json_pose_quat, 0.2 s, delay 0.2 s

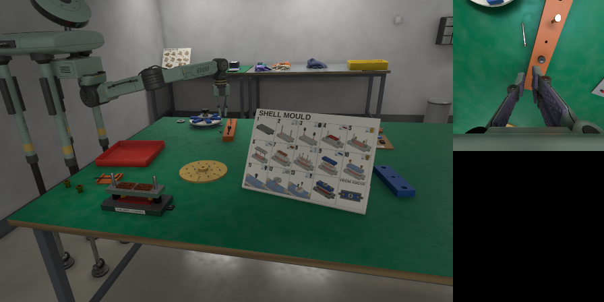R 816 219 133, 1 -2 -100, 93 37 0, 13. Base. Camera 1212 -1293 552, -23 90 -38, 97 23 -5
{"arm": {"position": [0.816, 0.219, 0.133], "rotation": [0.011, 0.563, 0.827, -0.006], "gripper": 0.013}, "base": [0.000, 0.000, 0.000]}

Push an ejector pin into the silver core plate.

{"arm": {"position": [0.811, 0.224, 0.120], "rotation": [0.026, 0.825, 0.563, -0.036], "gripper": 0.035}}
